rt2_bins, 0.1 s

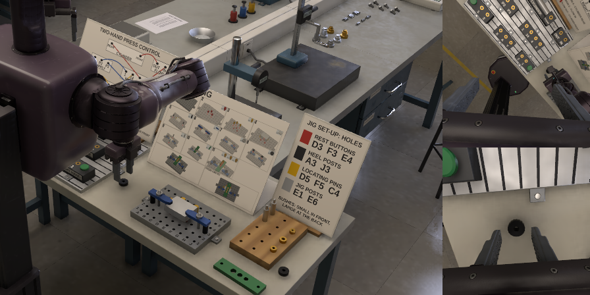R 406 27 45, 0 0 -100, 100 -8 0, 44. L 367 251 453, 0 0 -100, 64 -77 0, 110. Base. Camera -858 -992 1274, 73 39 -57, 52 -85 8

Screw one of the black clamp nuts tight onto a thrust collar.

0 128 128 122 128 128 128 152 128 128 128 128 128 128 0 128 128 128
